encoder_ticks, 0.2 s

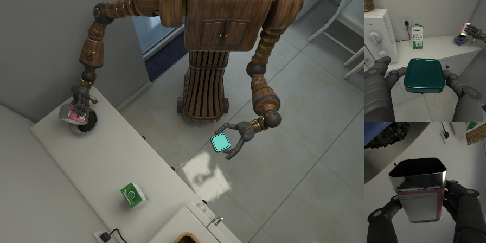R joints -36 60 68 54 58 -39, 417 -710 156, 98 -11 18, 0 84 54, 68, tips 0 -49 145, 23 36 147, 0 37 147, -23 37 147. L joints 10 -4 106 -121 82 -148, 569 14 215, 35 -87 -35, -93 -37 0, 74, tips 0 46 145, 23 -77 145, 0 -46 146, -23 -77 145. Torso joints 808. Camera 829 -159 1249, -32 -1 -95, -2 100 0
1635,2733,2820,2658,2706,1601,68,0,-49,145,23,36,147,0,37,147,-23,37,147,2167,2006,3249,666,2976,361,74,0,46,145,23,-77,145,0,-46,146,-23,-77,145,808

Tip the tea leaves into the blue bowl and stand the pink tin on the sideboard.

1629,2735,2825,2663,2708,1591,52,0,-20,141,23,21,144,0,21,144,-23,21,144,2167,2005,3249,666,2976,360,59,0,2,131,23,-77,145,0,17,118,-23,-77,145,808
